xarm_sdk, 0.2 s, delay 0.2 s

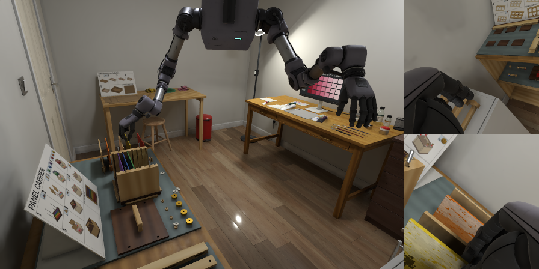R 279 -521 154, 5 -7 -100, 59 -80 9, 0, tips 15 41 124, 21 55 125, 5 55 125, -11 41 59, -27 38 54. L 592 425 435, 0 0 -100, -100 0 0, 96, tips 15 12 123, 26 -105 124, 5 -106 125, -16 -106 122, -40 -102 103. Base. Camera 1364 -2 669, -92 -8 -39, -10 99 2
right.set_servo_cartesian([279.5, -520.7, 153.7, 174.7, 0.1, 36.6])
right.set_gripper_position(0)
right.move_thumb(14.7, 41.5, 124.1)
right.move_index(21.2, 55.5, 125.1)
right.move_middle(5.0, 54.6, 124.8)
right.move_ring(-11.5, 40.5, 58.9)
right.move_little(-27.1, 37.6, 54.1)
left.set_servo_cartesian([592.1, 425.1, 434.6, -180.0, 0.0, -90.0])
left.set_gripper_position(850)
left.move_thumb(15.0, 12.0, 123.1)
left.move_index(25.9, -105.4, 124.4)
left.move_middle(5.0, -106.2, 125.3)
left.move_ring(-16.1, -106.3, 121.7)
left.move_little(-39.7, -102.0, 103.2)
base.move(0.0, 0.0, 0.0)

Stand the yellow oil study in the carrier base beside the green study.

right.set_servo_cartesian([290.0, -515.1, 239.6, 174.7, 0.1, 36.7])
right.move_thumb(17.6, 61.4, 115.2)
right.move_index(20.1, 45.2, 121.0)
right.move_middle(5.0, 45.3, 120.0)
right.move_ring(-11.5, 41.5, 57.0)
right.move_little(-27.3, 39.4, 50.9)
left.set_servo_cartesian([592.2, 424.9, 434.5, -180.0, 0.0, -90.0])
base.move(0.0, 0.1, 0.0)
